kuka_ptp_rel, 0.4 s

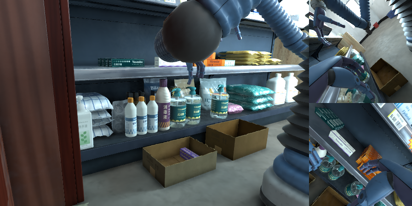R joints 49 16 -43 126 10 -111 48, 632 -16 627, -1 0 -100, 100 0 -1, 116, tips 15 -27 139, 23 111 142, 6 111 142, -11 112 137. L joints 35 41 -31 101 95 -68 -68, 642 185 432, 1 -35 -94, 1 94 -35, 61, tips 15 -4 143, 23 -79 143, 6 -79 143, -11 -80 138. Torso joints 137. Camera -87 844 530, 84 -50 -22, -51 -86 1

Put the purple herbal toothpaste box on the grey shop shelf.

L: PTP_REL {A1 -3.59, A2 -2.73, A3 -0.82, A4 -7.63, A5 -0.22, A6 1.49, A7 -9.85}
L: GRIP(60.7)
